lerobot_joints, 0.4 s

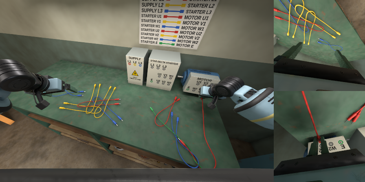R joints 66 62 -45 103 48 -76 49, 565 -426 895, 47 -14 -87, 28 96 0, 10. L joints 78 71 -46 123 60 -88 57, 498 380 1008, 49 10 -86, -21 98 0, 110. Torso joints 435. Base. Head 0 46. Camera 179 0 1348, 70 0 -72, 0 -100 0
{"right_j1.pos": 66.5, "right_j2.pos": 61.6, "right_j3.pos": -45.1, "right_j4.pos": 102.7, "right_j5.pos": 48.5, "right_j6.pos": -76.2, "right_j7.pos": 49.3, "right_grip.pos": 9, "left_j1.pos": 78.0, "left_j2.pos": 70.7, "left_j3.pos": -45.8, "left_j4.pos": 123.4, "left_j5.pos": 60.4, "left_j6.pos": -88.4, "left_j7.pos": 57.1, "left_grip.pos": 100, "t1.pos": 435.5, "forward.pos": 0.0, "left.pos": 0.0, "turn_left.pos": 0.0, "pan.pos": 0.0, "tilt.pos": 45.9}

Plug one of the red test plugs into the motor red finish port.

{"right_j1.pos": 66.5, "right_j2.pos": 61.6, "right_j3.pos": -45.1, "right_j4.pos": 102.7, "right_j5.pos": 48.5, "right_j6.pos": -76.2, "right_j7.pos": 49.3, "right_grip.pos": 0, "left_j1.pos": 78.0, "left_j2.pos": 70.7, "left_j3.pos": -45.8, "left_j4.pos": 123.4, "left_j5.pos": 60.4, "left_j6.pos": -88.4, "left_j7.pos": 57.1, "left_grip.pos": 100, "t1.pos": 435.5, "forward.pos": -0.2, "left.pos": 0.1, "turn_left.pos": 0.0, "pan.pos": 0.0, "tilt.pos": 45.9}
